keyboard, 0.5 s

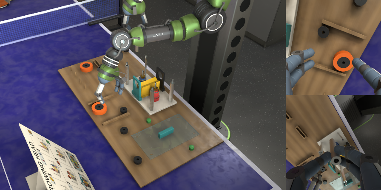R -13 648 1134, 9 100 -1, 99 -9 8, 5, tips 0 -11 144, 12 10 146, -12 12 146. L -112 807 908, 2 100 1, -67 2 -74, 70, tips 0 44 145, 12 -43 147, -12 -43 147. Base. Camera 901, 1 66 75, 100 -2 0

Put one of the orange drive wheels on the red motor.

R> d19 f18 s2 x5 L> a29 f25 k1 q1
